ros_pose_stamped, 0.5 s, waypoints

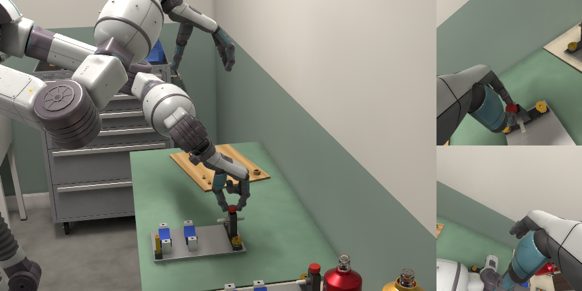R 700 -122 523, 0 0 -100, 100 0 0, 119, tips 21 -14 152, 30 130 154, 6 130 155. L 778 -165 116, 0 0 -100, -99 -14 0, 6, tips 22 -39 153, 25 -77 155, 9 -54 81. Camera 699 -1644 892, 3 93 -37, 100 -3 -2
right_pose: {position: {x: 0.7004, y: -0.1223, z: 0.5226}, orientation: {x: -0.707, y: -0.707, z: 0.000, w: 0.002}}
right_gripper: {position: 0.1190}
right_thumb: {thumb_x: 0.0213, thumb_y: -0.0136, thumb_z: 0.1519}
right_index: {index_x: 0.0299, index_y: 0.1296, index_z: 0.1536}
right_middle: {middle_x: 0.0057, middle_y: 0.1303, middle_z: 0.1545}
left_pose: {position: {x: 0.7783, y: -0.1653, z: 0.1161}, orientation: {x: -0.753, y: 0.658, z: 0.001, w: 0.002}}
left_gripper: {position: 0.0065}
left_thumb: {thumb_x: 0.0215, thumb_y: -0.0388, thumb_z: 0.1527}
left_index: {index_x: 0.0251, index_y: -0.0773, index_z: 0.1548}
left_middle: {middle_x: 0.0090, middle_y: -0.0540, middle_z: 0.0808}

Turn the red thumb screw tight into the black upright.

right_pose: {position: {x: 0.7005, y: -0.1226, z: 0.5224}, orientation: {x: -0.708, y: -0.707, z: 0.000, w: 0.002}}
left_pose: {position: {x: 0.7784, y: -0.1658, z: 0.1161}, orientation: {x: -0.670, y: 0.742, z: -0.002, w: 0.002}}
left_gripper: {position: 0.0000}
left_thumb: {thumb_x: 0.0259, thumb_y: -0.0697, thumb_z: 0.1408}
left_index: {index_x: 0.0291, index_y: -0.0448, index_z: 0.1407}
left_middle: {middle_x: 0.0090, middle_y: -0.0560, middle_z: 0.0792}
